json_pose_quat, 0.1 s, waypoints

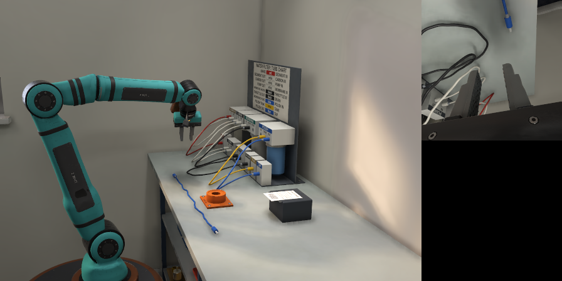R 441 154 192, 5 41 -91, -99 11 -1, 29. Camera -33 -1621 623, 30 92 -24, 95 -31 0
{"arm": {"position": [0.441, 0.154, 0.192], "rotation": [0.159, -0.652, 0.729, 0.138], "gripper": 0.029}}

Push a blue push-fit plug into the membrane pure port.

{"arm": {"position": [0.410, 0.168, 0.118], "rotation": [0.127, -0.735, 0.650, 0.146]}}
